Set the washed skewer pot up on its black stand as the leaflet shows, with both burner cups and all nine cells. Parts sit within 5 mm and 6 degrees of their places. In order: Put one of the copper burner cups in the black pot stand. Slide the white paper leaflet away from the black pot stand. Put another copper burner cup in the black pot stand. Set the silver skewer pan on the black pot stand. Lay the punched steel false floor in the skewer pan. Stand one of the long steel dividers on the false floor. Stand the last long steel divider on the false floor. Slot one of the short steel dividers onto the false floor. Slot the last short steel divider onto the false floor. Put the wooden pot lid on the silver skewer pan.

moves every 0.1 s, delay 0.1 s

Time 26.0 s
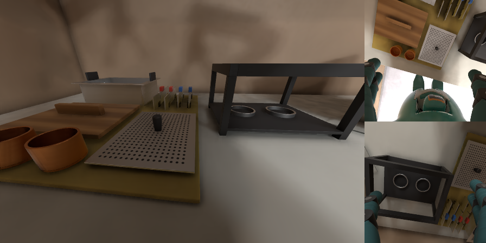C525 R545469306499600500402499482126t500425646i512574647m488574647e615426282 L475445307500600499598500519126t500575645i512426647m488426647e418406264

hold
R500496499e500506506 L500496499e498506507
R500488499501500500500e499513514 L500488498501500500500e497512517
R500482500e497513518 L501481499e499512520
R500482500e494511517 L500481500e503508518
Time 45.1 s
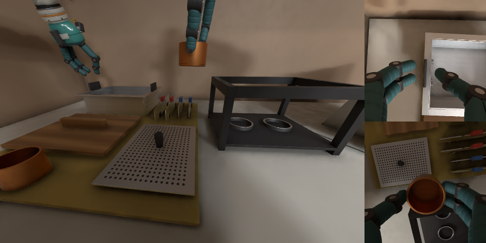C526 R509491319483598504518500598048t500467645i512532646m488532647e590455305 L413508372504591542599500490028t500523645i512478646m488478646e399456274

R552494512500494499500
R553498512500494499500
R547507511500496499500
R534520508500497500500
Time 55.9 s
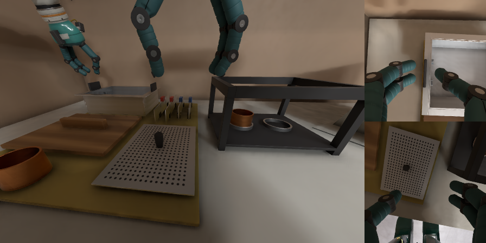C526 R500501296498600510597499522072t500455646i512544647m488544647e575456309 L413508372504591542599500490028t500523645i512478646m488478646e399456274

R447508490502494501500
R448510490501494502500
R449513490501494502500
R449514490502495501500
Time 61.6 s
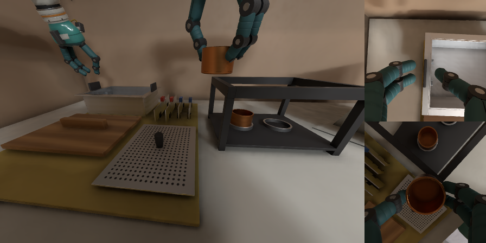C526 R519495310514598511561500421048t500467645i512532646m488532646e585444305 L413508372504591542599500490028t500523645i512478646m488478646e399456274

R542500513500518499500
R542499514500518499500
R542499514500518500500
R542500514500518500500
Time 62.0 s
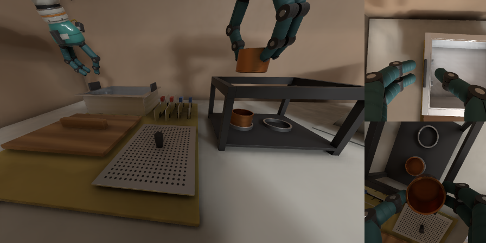C526 R537495315516598507537500407048t500467645i512532646m488532646e600444297 L413508372504591542599500490028t500523645i512478646m488478646e399456274

R542500513500518499500
R542500513500518499500
R539503512500518499500
R533509511500517500500
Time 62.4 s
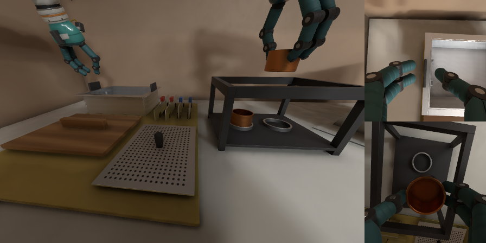C526 R555495321517598502510500401048t500467645i512532646m488532646e612444288 L413508372504591542599500490028t500523645i512478646m488478646e399456274

R523521508501511500500
R512532504
R504538501e503507499
R501538500e501509502
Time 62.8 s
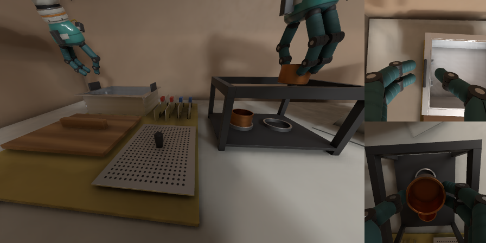C526 R566504325518598499494500400048t500467645i512532646m488532646e618447284 L413508372504591542599500490028t500523645i512478646m488478646e399456274

R500537500e500513505
R500536499e500515503
R500527499
R499517500
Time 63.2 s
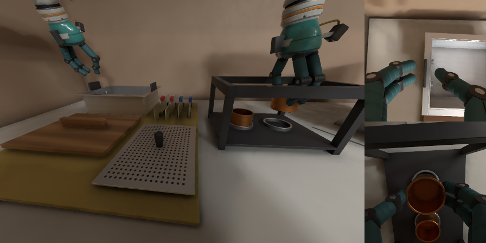C526 R566520325518598499494500400048t500467645i512532646m488532646e618452285 L413508372504591542599500490028t500523645i512478646m488478646e399456274

R499508500
R500503500
hold
hold
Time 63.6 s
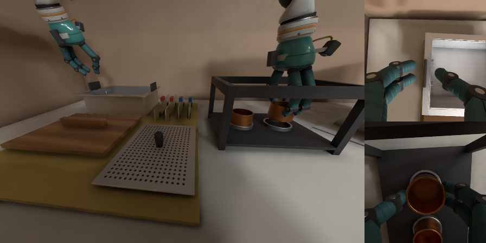C526 R566525325518598499494501400048t500467645i512532646m488532646e618454286 L413507372504591542599500490028t500523645i512478646m488478646e399456274

hold
R500500500
R500503501499500501500
R501505501
R501505500499500501500
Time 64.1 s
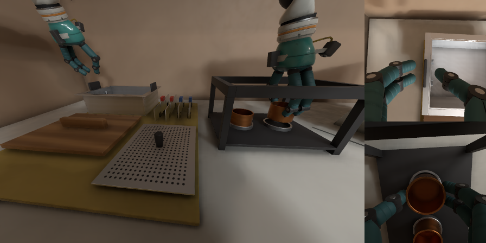C526 R566526325517598499494500400048t500467645i512532646m488532646e618454286 L413507372504591542599500490028t500523645i512478646m488478646e399456274

R500505500
R500506500
R500506500
R500505500
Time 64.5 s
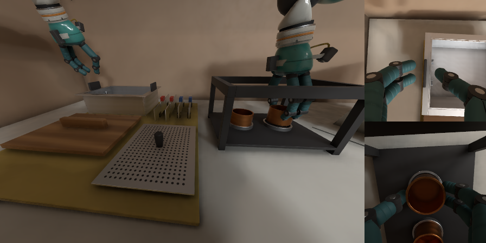C526 R567528325516599498494499400048t500467645i512532646m488532646e618455286 L413507372504591542599500490028t500523645i512478646m488478646e399456274

R500505500
R500506500
R500505500
R500503500
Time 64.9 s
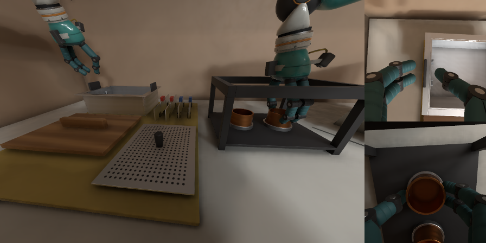C526 R567531325516599498494499400048t500467645i512532646m488532646e618456286 L413507372504591542599500490028t500523645i512478646m488478646e399456274

hold
hold
R500500500
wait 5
Rt500510498i500492498m500491498
Rt500502500i500499500m500498500
Rt500499500i500501500m500501500
Rt500498500i500502500m500503500
Rt500497500i500503500m500504500
Rt500494500i500506500m500506500
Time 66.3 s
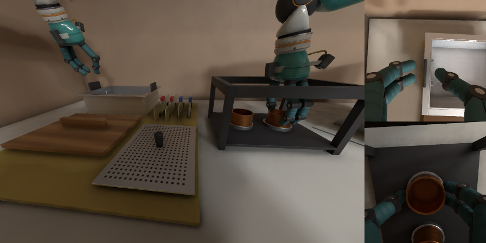C526 R567531325516599498494499400052t500465645i512534646m488534646e618456286 L413507372504591542599500490028t500523645i512478646m488478646e399456274

Rt500494500i500506500m500506500
Rm500504500
Rt500498500
hold
R500497500
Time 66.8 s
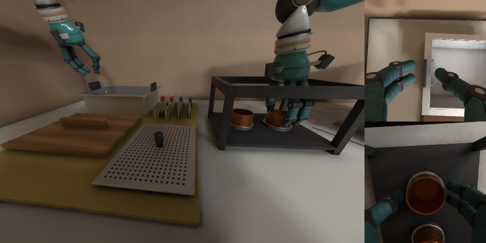C526 R567531325516599498494499400063t500459645i512540646m488539646e618457286 L413507372504591542599500490028t500523645i512478646m488478646e399456274

R500488500
R500475500
R500462500
R500453501500499500500
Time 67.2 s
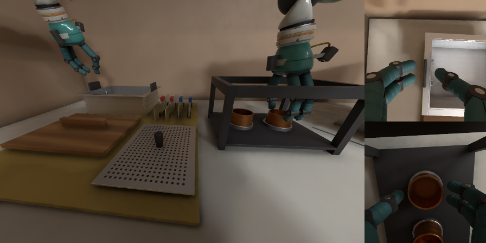C526 R567526325516599498494499400064t500459645i512540646m488540646e618455286 L413507372504591542599500490028t500523645i512478646m488478646e399456274

R499451502500496499500
R498455506500491498500t500507500i500493500m500493500
R495462516500486497500t500512500i500488500m500488500
R491472527500483497500t500512500i500488500m500488500
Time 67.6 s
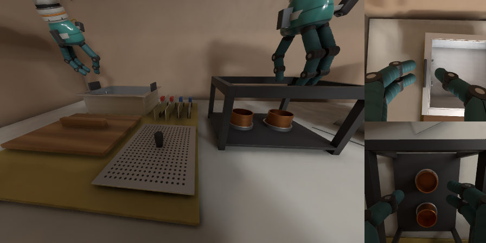C526 R566505326517598500501500400062t500460645i512539646m488539646e618448285 L413507372504591542599500490028t500523645i512478646m488478646e399456274

R487482539500482497500t500512500i500488500m500488500e475496523
R482490546501483497500t500502500i500499500m500498500e468497526
R477496548502483497500t500507498i500495499m500495499
R473500544502483497500t500504500i500496500m500496500
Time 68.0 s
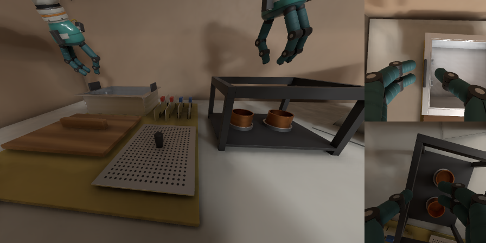C526 R561496342521598505526499404036t500473645i512526646m488526647e607447293 L413508372504591542599500490028t500523645i512478646m488478646e399456274

R467500537502482497500t500506499i500495499m500496499
R461501529502482497500t500499501i500500501m500500501
R457501522503482497500t500501500i500499500m500498500
R455501517503481498500t500507498i500494499m500494499
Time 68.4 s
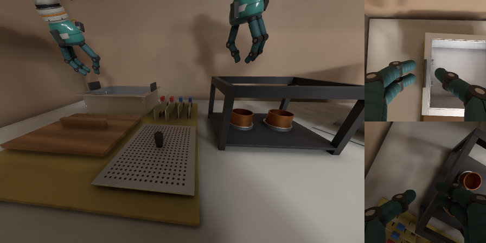C526 R547496358523597512551499414028t500477645i512523646m488523646e590448304 L413507372504591542599500490028t500523645i512478646m488478646e399456274

R454501513503481498500t500501500i500499500m500499500
R453501511503482498500t500505499i500495499m500496499
R452502509503482498500t500496502i500502501m500502501
R451503507503482498500t500497501
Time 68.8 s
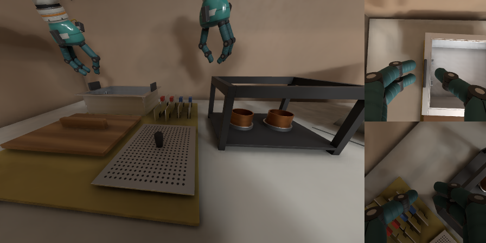C526 R527496364522595522573499431023t500480644i512521646m488520646e574449308 L413507372504591542599500490028t500523645i512478646m488478646e399456274

R450503505504481499500i500502501
R450505503504481499500
R451506501503482499500
R450507500503482499500
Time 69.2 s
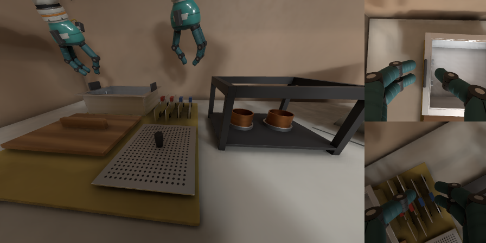C526 R505497367517593532589500454027t500477645i512522647m488521647e559450310 L413507372504591542599500490028t500523645i512478646m488478646e399456274

R448507499503481500500
R451509498503482500500
R458514498503485500500
R469519499503489500500
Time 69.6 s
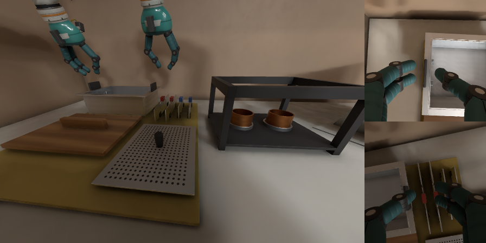C526 R483501367508592539598500480028t500477645i512522647m488521647e544452309 L413507372504591542599500490028t500523645i512478646m488478646e399456274

R484521500502494500500
R495517500
R500508500
L500500500
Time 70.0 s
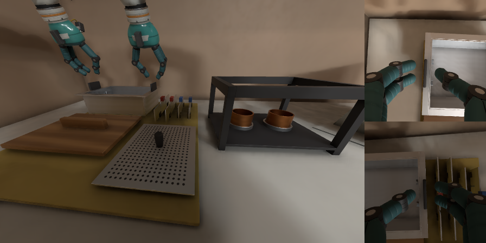C526 R474509367505591542600500490028t500477645i512522647m488521647e538457308 L413508372504591542599500490028t500523645i512478646m488478646e399456274

hold
hold
R500505499500501501500 L500507498
R499510499 L500513496501500499500
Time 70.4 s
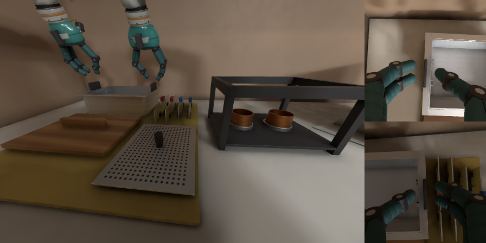C526 R474509366504591542600500490028t500477645i512522647m488521647e538457308 L413508372504591542599500490028t500523645i512478646m488478646e399456274

R499512499 L499516497
R499511499 L500516499
R500511499 L500516500
R500511500 L500516500
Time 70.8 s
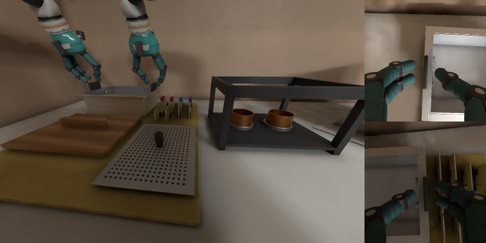C526 R474514366504591542599501489028t500477645i512522647m488521647e538459308 L413515371505590542599499490028t500523645i512478646m488478646e397459273

R500510500 L500514500
R500508500 L500512500
R500504500 L501506500
hold
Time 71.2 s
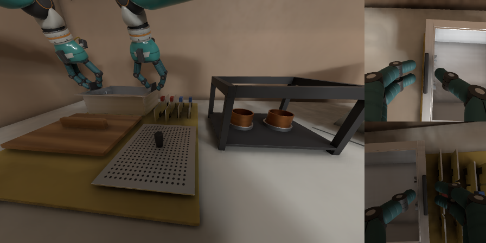C526 R474518366504591542599501489028t500477645i512522647m488521647e538462308 L413520371505590542599499490028t500523645i512478646m488478646e397462273

L500500500
Rt500504500i500496500m500496500 Lt500496500i500504500m500504500
Rt500505500i500495500m500495500 Lt500495500
Ri500495500m500495500 Lt500495500i500504500m500504500
Rt500505500i500495500m500495500 Lt500495500i500504500m500504500
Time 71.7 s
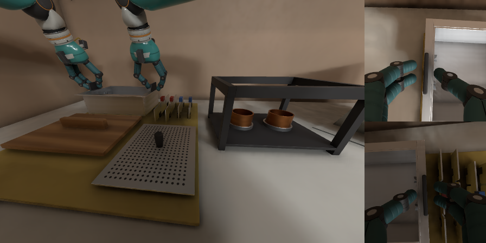C526 R474518366504591542599501489023t500480645i512520647m488519647e538462308 L413520371505590542599499490023t500520645i512480646m488480646e397462273

Rt500505500i500495500m500495500 Lt500495500i500504500m500504500
Ri500495500m500495500 Lt500495500i500504500m500504500
Rt500505500i500495500m500495500 Lt500495500i500504500m500504500
Rt500505500i500495500m500495500 Lt500495500i500504500m500504500
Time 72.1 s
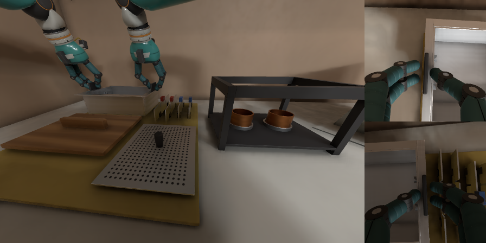C526 R474518366504591542599501489011t500485645i512514647m488514647e538462308 L413520371505590542599499490013t500515645i512485646m488485646e397462273

Ri500495500m500495500 Lt500495500i500504500m500504500
Rt500505500i500494500m500494500 Lt500497500i500504500m500504500
Rt500499500i500497500m500499500 Lt500501500i500505500m500505500
Rt500511495i500492496m500491496 Li500505500
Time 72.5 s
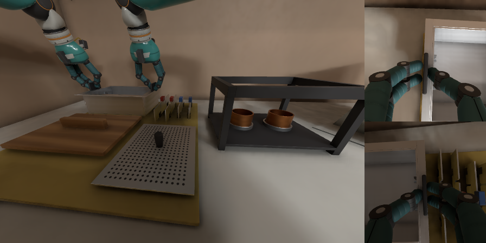C526 R474518366504591542599501489003t500489646i512509647m488509647e538462308 L413520371505590542599499490005t500511646i512489646m488489646e397462273

Rt500522488i500484491m500483491 Lt500498499i500501500m500501500
Rt500529482i500478487m500477487 Lt500485494i500507497m500507497
Lt500475486i500514492m500515492
Rt500528483i500478489m500477488 Lt500469481i500521488m500521488
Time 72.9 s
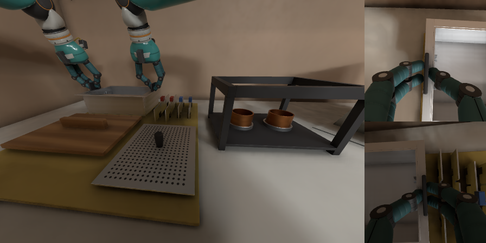C526 R474518366504591542599501489000t500491645i512508646m488508646e538462308 L413520371505590542599499490003t500511646i512491647m488491647e397462273

R500498500i500478488 L500498500t500471482
R500491500 L499491500i500521489m500521489
R501482500 L500482499500499500500
R503472500500497500500 L502471493500496500500
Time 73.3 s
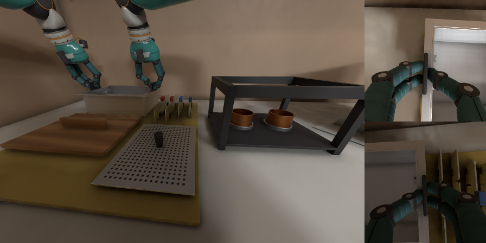C526 R474517366504591542599500489000t500491645i512508646m488508646e538461308 L413520371505591542599500490000t500508645i512492646m488492646e397461273

R505466499500494500500 L504466486500494500500
R509462494500493500500 L508463479500493500500
R513463489500493500500 L512464473500493500500
R515466486500493500500 L515466469500493500500
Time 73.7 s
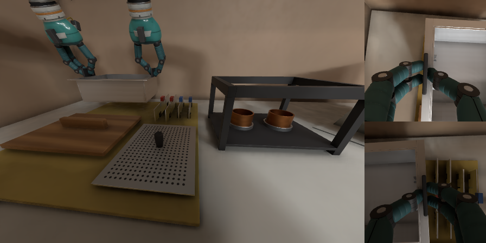C526 R476504365501591542600500496000t500491645i512508646m488508646e543454309 L415506366501590543600500498000t500508645i512492646m488492646e393453269

R516467484500493500500 L516467468500493500500
R517470482499492500500 L518469466499492499500
R517472480499492500500 L519472464499492499500
R519476478500492500500 L521476461499492500500
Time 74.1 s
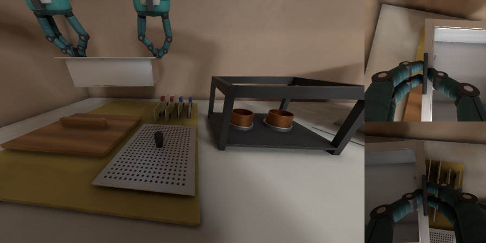C526 R483490358497591542600500508000t500491645i512508646m488508646e554446309 L422492352496590543600500509000t500508645i512492646m488492646e388445262

R520480476500492500500 L522480459499492500500e495481485
R521485475499493500500 L524485457499492500500
R520489474499493500500 L524490457499492500500
R518493477500494500500 L521494463500494499500
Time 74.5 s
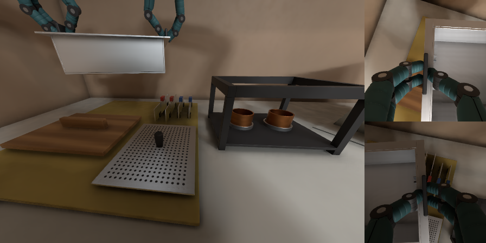C526 R491481348492591541598500520000t500491645i512508646m488508646e567442308 L431483335491590542598500521000t500508645i512492646m488492646e386437256

R515497481500495500500 L518497469500495499500
R511499486499496500500e515497496 L513499478499496500500
R507500491e511498497 L508499486
R503499496e505497498 L504500493499499500500
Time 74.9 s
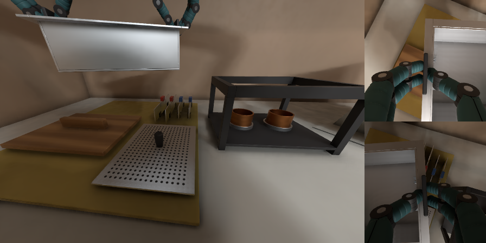C526 R497479340488591541596500528000t500491645i512508646m488508646e577441306 L439482322488590542596500529000t500508645i512492646m488492646e385434254

hold
R500498500500500500500
L500499500
B500500499
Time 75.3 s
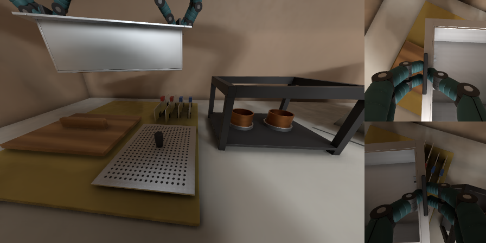C526 R498479339488591540596500528000t500491645i512508646m488508646e578440305 L440482320487590541595500530000t500508645i512492646m488492646e386434254

B499496493
B496489482
B493482469
B491476458
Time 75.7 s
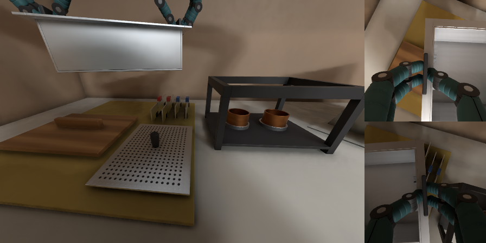C526 R500480339489591540596500527000t500491645i512508646m488508646e580440305 L442482320488591541596500529000t500508645i512492646m488492646e388434255

B489472450
B488469446
B488468444
B488469445
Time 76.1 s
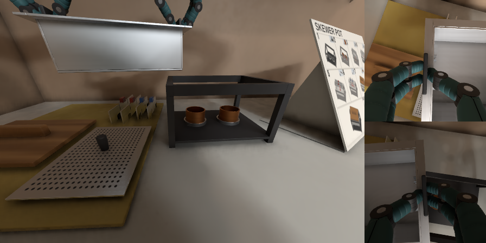C526 R502479341489591540597500525000t500491645i512508646m488508646e581440305 L444482324489591541596500526000t500508645i512492646m488492646e387434260

B489471450
Lt500473483i500522488m500522488 B491476458
B493482468
B496489480
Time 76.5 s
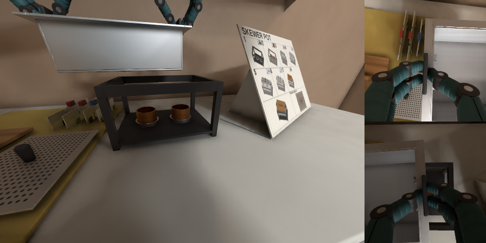C525 R499477339488591540596501527000t500491645i512508646m488508646e578438304 L441479321488590541596500528000t500508645i512492646m488492646e385431256

hold
hold
B500500500
R501500500 L501500500
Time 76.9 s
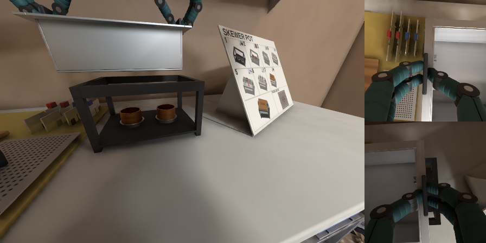C525 R495477337488591540596500528000t500491645i512508646m488508646e574438303 L436479319488590541596500529000t500508645i512492646m488492646e382431253

R505500500 L505500500
R506501501 L506501501
R504502501 L504502502
R504502501 L504502501
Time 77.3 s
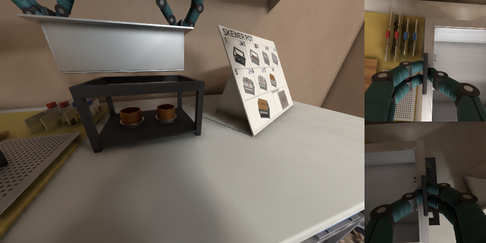C525 R496478337488591540596500527000t500491645i512508646m488508646e575438303 L438480319488590541596500529000t500508645i512492646m488492646e383432255

R505502501 L505502501
R506502501 L506502501
R505502501 L505502501
R505501501 L505502501
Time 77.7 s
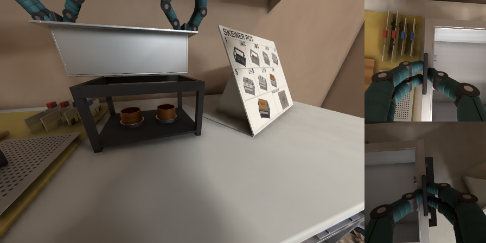C525 R498479338488591540596500527000t500491645i512508646m488508646e578439303 L440481320488590541596500529000t500508645i512492646m488492646e384432256

R505501501 L505501501
R505501501 L505501502
R505502501 L505502502
R504502501 L505502501
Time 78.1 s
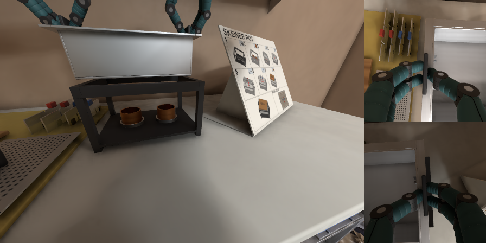C525 R501480339488591540596500527000t500491645i512508646m488508646e580440302 L442482321488590541596500529000t500508645i512492646m488492646e386432258

R504502501 L504502501
R502503500t500527483i500479489m500476487 L502503500
R501504499 L501504500
R500505499 L500505499
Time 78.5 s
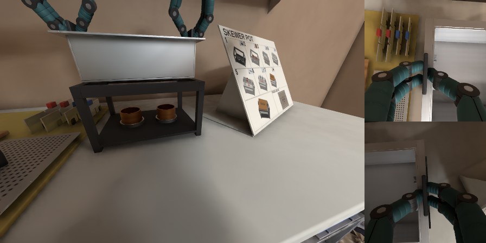C525 R502482339488591540596500527000t500491645i512508646m488508646e581440302 L444484321488590541596500529000t500508645i512492646m488492646e387433260

R500505500 L500505499
R500498499 L500499500
hold
hold
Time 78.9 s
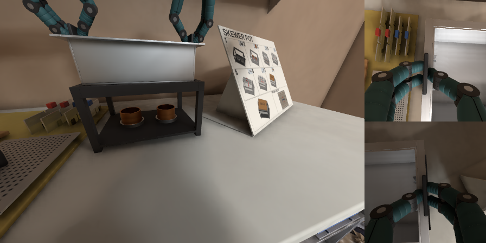C525 R502483339488591540596500527000t500491645i512508646m488508646e581441302 L444485321488590541596500529000t500508645i512492646m488492646e386433260

L500499499
R500499500
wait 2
R500498500 L500498499
R501497500 L501497499
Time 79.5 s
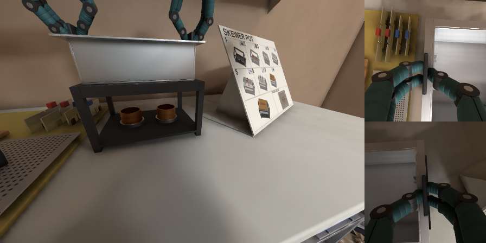C525 R502483339488591540596500527000t500491645i512508646m488508646e581441302 L444485321488590541596500529000t500508645i512492646m488492646e386433260

L502497499
R502497499 L502498499
R502498499
R501499499 L501500500
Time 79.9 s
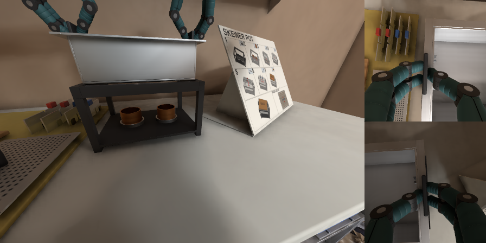C525 R503482339488591540596500527000t500491645i512508646m488508646e582441302 L444484321488590541596500529000t500508645i512492646m488492646e387433260

R500502500 L500502500
R500504500 L500504499
R500505499 L500505499
R500505499 L500505500t500473484
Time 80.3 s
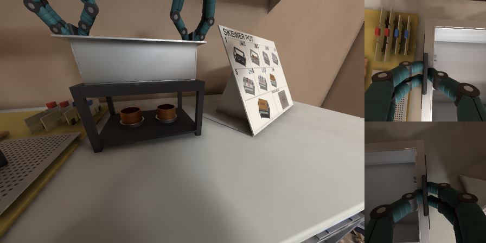C525 R503483339488591540596500527000t500491645i512508646m488508646e582441302 L445485321488590541596500529000t500508645i512492646m488492646e387433260

R500505500 L500505500
R500505500 L500505499
R500505499 L500505499
R500504499 L500504499
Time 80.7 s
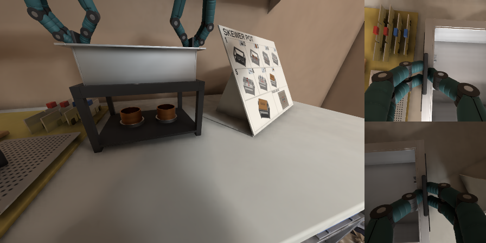C525 R503486339489591540596500527000t500491645i512508646m488508646e582443302 L444488321488590541596500529000t500508645i512492646m488492646e387435260

R500504499 L500504500
R500505500 L500505500
R500505500 L501505500
R500505499 L501505499
